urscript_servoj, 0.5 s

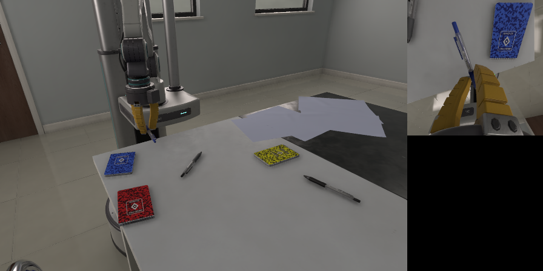R joints 23 22 125 34 -16, 365 -129 827, 0 0 -100, -13 -99 0, 17. Torso joints 372. Camera 1113 -353 1173, -77 45 -44, 52 85 -3
servoj([0.4005, 0.3759, 2.1756, 0.5916, -0.2716])
rq_move(213)
set_torso([0.372])

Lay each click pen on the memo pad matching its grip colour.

servoj([0.6068, 0.5670, 1.9734, 0.6037, -0.2275])
rq_move(225)
